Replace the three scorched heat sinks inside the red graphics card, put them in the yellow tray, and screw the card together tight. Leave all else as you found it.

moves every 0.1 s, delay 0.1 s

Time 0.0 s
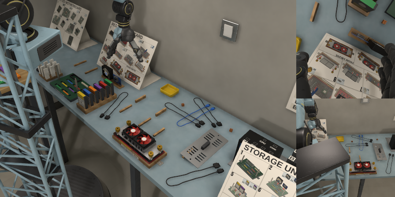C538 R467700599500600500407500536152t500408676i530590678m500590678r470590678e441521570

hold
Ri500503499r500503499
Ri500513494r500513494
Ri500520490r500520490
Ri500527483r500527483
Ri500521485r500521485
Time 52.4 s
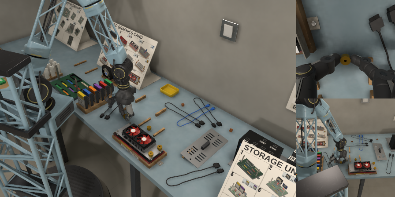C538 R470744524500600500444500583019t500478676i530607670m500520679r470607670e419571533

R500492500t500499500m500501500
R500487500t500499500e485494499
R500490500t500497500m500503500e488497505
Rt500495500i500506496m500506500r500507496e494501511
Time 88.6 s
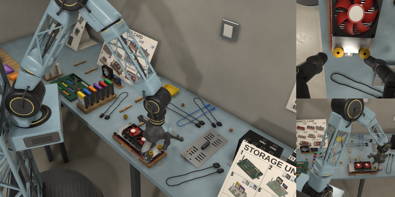C538 R508733450501600500571500570080t500447676i530624657m500551678r470625656e440576483

R493500505
R490500508
R487500510m500499501
R483500508m500496501
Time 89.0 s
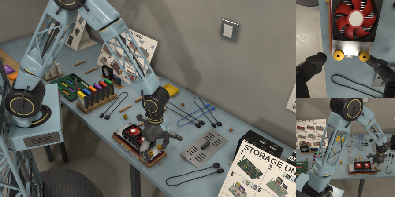C538 R507733452501600500572499570085t500447676i530624657m500555678r470625656e438575483

R483500505m500493501
R496500508m500490500
R510500511m500488500e506504510
R513500507m500491499
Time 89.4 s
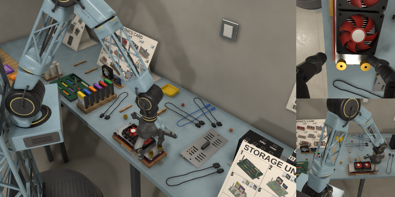C538 R503733456501600500571499570082t500447676i530624657m500552678r470625656e436574486

R510500499m500499500
R508500492m500503500
R509500490
R510500490
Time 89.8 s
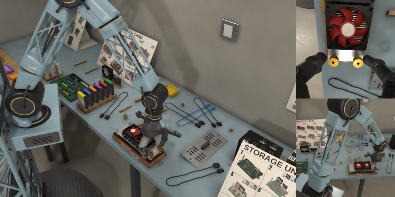C538 R507733456500600500572500570079t500446676i530624657m500549678r470625656e438575486

R508499490
R502500490m500501500
R496500491
R495500494
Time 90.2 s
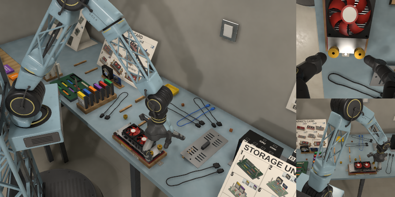C538 R510733452500600500571500570081t500446676i530624657m500551678r470625656e440576484

hold
hold
R503498505
R505496508
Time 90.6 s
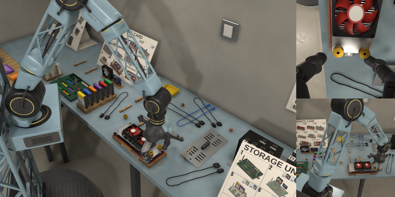C538 R508733451500600500571500570081t500446676i530624657m500551678r470625656e440576483

R504490507
R502485503500501500500t500502500m500498500
R500485502500503500500t500505500m500495500
R501489504500506500500t500509500m500491500
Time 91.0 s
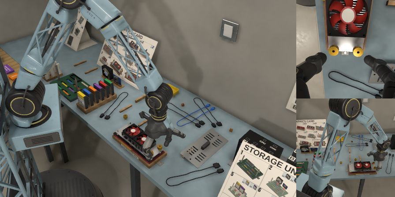C538 R510730453501600500572500570081t500447676i530624657m500551678r470625656e438574485

R502495505500508501500t500511500m500490500
R502498505500508501500t500512500m500489500
R502500505500508500500t500512500m500489500
R501500505500508500500t500512500m500488500
